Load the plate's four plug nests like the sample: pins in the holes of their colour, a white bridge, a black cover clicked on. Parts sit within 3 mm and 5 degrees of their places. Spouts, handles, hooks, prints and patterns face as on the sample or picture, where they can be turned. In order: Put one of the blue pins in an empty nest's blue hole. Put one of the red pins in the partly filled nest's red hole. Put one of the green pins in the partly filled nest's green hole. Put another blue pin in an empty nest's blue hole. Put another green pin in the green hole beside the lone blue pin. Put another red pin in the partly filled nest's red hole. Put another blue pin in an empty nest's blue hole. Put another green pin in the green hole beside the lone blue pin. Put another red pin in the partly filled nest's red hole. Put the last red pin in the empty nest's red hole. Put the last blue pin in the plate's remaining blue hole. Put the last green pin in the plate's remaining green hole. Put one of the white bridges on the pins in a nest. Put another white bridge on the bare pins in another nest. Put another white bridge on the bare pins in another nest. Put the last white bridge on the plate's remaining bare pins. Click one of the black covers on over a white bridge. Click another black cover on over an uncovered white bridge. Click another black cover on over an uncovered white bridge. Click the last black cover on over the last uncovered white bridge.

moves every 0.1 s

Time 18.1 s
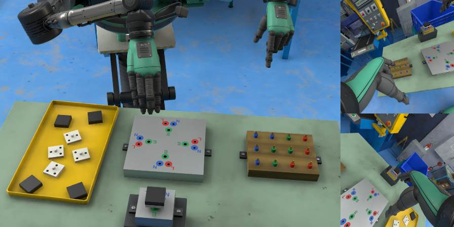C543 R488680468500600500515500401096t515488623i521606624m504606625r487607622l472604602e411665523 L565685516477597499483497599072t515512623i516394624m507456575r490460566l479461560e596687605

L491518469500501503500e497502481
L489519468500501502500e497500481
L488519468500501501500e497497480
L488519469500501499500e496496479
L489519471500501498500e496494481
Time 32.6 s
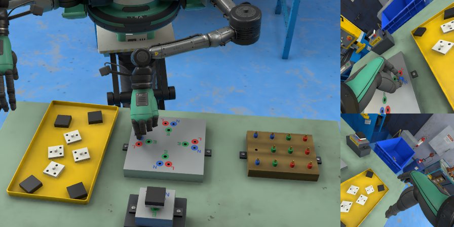C543 R402680470500600499515500401096t515488623i521606624m504606625r487607622l472604602e354674554 L480736485502600500492500600001t515465624i516443625m507456563r490458556l478459552e555680545

Lt502490497m500499500r500499499l500500499
hold
hold
L500499500t501495499i501505499
L500498500t499500500i500501500m500501500r500501501l500500501
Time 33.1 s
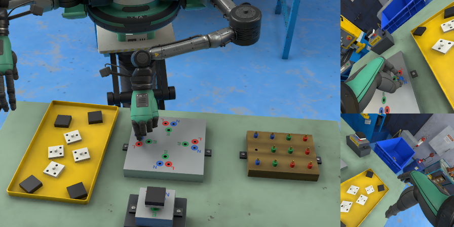C543 R402680470500600499515500401096t515488623i521606624m504606625r487607622l472604602e354674554 L480737485502600500492500600002t515466624i516443626m507455563r490457555l478459551e555680545

Lt500501500i500499500
L500497500t500501500i500499500
L500493501t500502500i500498500
L501486500t500503500i499497500
L508477499t500505500i499494500m500500503r500501502l501501502
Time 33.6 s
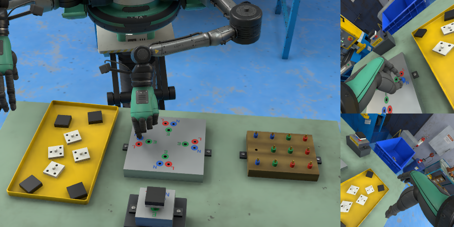C543 R402680470500600500515500401096t515488623i521606624m504606625r487607622l472604602e354674554 L480733485501600500492500600007t515469624i516440626m507456563r490458556l478459552e555679545

L518471496500500501500t500503500m500501504r500501506l501501503
L534475492500499501500m500501508l500500504e524488513
L548485489m499500505l500501503e531492519
L556494487500499500500m499500503r500500502e534497523
L557498487501499500500m500500502r500500502l500500502e532501524
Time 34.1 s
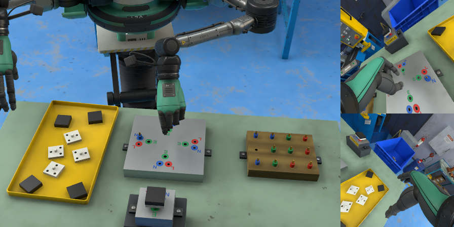C543 R402680470500600499515499401096t515488623i521606624m504606625r487607622l472604602e354674554 L501724481500600500491500600011t515472624i515435626m506456570r490459563l478460556e567675553

L557500487501498500500m500500502r500500502l501500502e528502523
L557500486m500500502r500500502e525502523
L557500486m500500502r500500502e523501523
L557500487500499500500m500500502l500500501
L557500487500498500500m500500502
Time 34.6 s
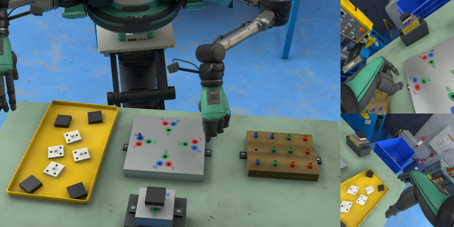C543 R402680470500600500515500401096t515488623i521606624m504606625r487607622l472604602e354674554 L531724475500600501488499599011t515472624i515435626m506457573r490459566l479460558e580676564

L557499486l500501501
L557500487500498499500
L556500487e509500513
L556500487e506499508
L556500486500499500500e504500506
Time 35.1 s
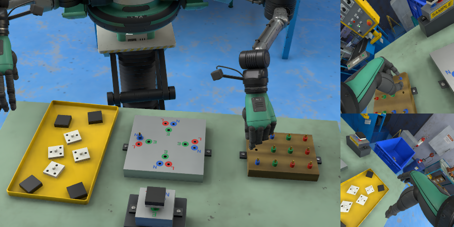C543 R402680470500600499515500401096t515488623i521606624m504606625r487607622l472604602e354674554 L560724468500600501486499599011t515472624i515435626m506457574r490459566l479461559e585677571

L556501486500498500500e502502503
L555502487e500502500
L550507488
L543512490500499500500
L528521493
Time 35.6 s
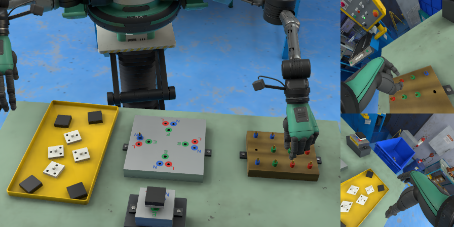C543 R402680470500600499515499401096t515488623i521606624m504606625r487607622l472604602e354674554 L586728463500600501484499599011t515472624i515435626m506457574r490459566l479461559e585679571

L515525496499499500500
L504524499
L501518500
L500510500
hold
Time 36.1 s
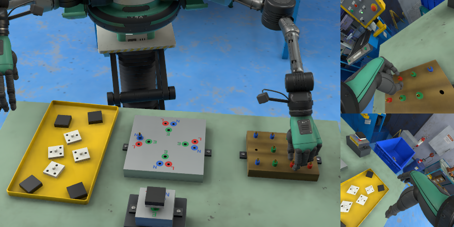C543 R402680470500600499515500401096t515488623i521606624m504606625r487607622l472604602e354674554 L588737462500600500483500599011t515472624i515435626m506457574r490459566l479461559e584683570

hold
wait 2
L499501500
Lt500498500i500504499
Lt500496501i500507500
L500500500i500506500
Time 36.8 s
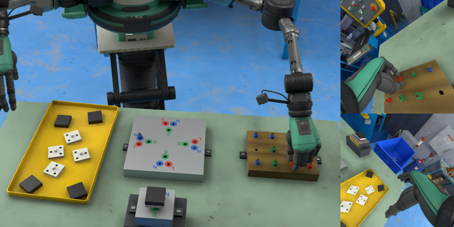C543 R402680470500600499515500401096t515488623i521606624m504606625r487607622l472604602e354674554 L588738462500600500483500599006t515469625i515439626m506457574r490459566l479461559e584683570

Lt500496500i501505500
Lt500494500i501506500
Lt500494500i501506500
Lt500498499i500503499
Lt501494498i501507497m500500499r500500499
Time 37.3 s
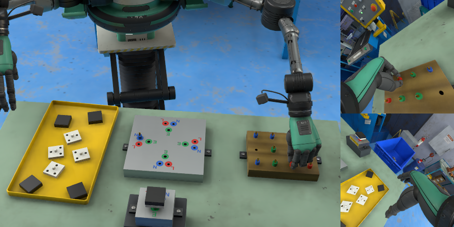C543 R402680470500600499515500401096t515488623i521606624m504606625r487607622l472604602e354674554 L588738462500600500483500599002t515466625i516442626m506457574r490459566l479461559e584683570

Lt501490496i502511495m500500497r500500497l501500498
Lt501488496i502512495
L500498501m500500497r500500497l501499497
L500493501m500500497r500500497
L500487501m500500497l500500498
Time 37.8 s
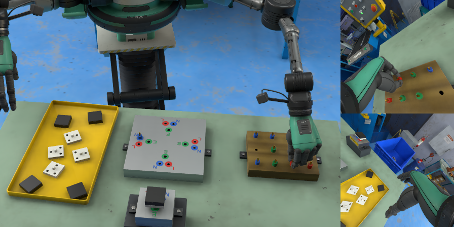C543 R402680470500600500515500401096t515488623i521606624m504606625r487607622l472604602e354674554 L588736462500600500483500599000t515465624i516443625m506457570r490459562l479460556e584683570

L500480500m500500497r500500497l500500498
L498475501500501500500
L487473503500505500500m500500497r500500497l500499498e502488502
L473474505501510500500
L458482508501515500500m500500497r500499498l500499498
